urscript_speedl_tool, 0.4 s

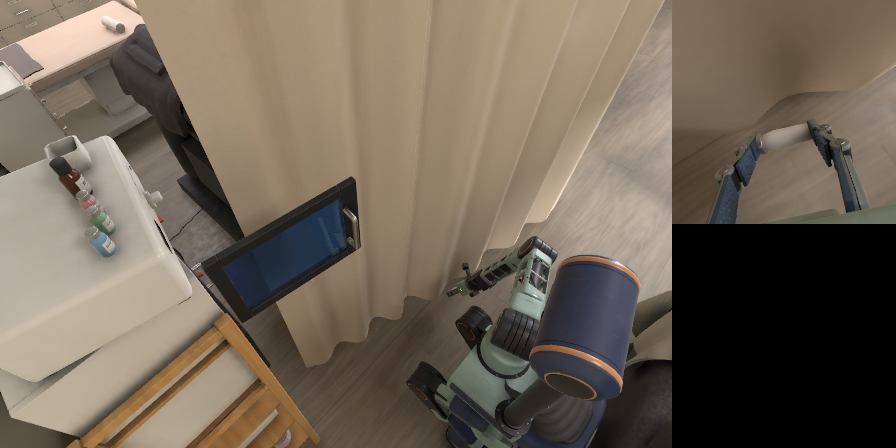R 411 1740 884, -17 93 33, 89 0 46, 73. Camera 1835, -7 80 60, 100 9 0

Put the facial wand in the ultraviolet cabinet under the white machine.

speedl(in_tool([-0.005, -0.001, -0.120, -0.01, -0.04, 0.03]), a=5)
rq_move(137)
